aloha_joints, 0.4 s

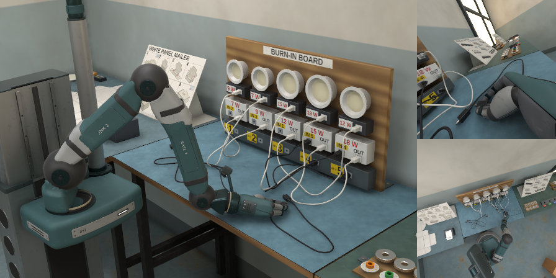R joints -45 41 126 -60 77, 451 449 10, 9 93 -36, 100 -10 0, 4, tips 16 32 125, 16 59 125, 6 44 65. Torso joints 473. Base. Camera 1330 -669 802, -67 64 -38, 71 71 -5
[-0.793, 0.719, 2.192, -1.052, 1.340, 0.04, 0.016, 0.032, 0.125, 0.016, 0.059, 0.125, 0.006, 0.044, 0.065, 0.473, 0.000, 0.000, 0.000]

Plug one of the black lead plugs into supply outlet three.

[-0.780, 0.617, 2.249, -1.005, 1.339, 0.00, 0.016, 0.052, 0.118, 0.019, 0.040, 0.118, 0.006, 0.045, 0.064, 0.473, 0.000, 0.000, 0.000]
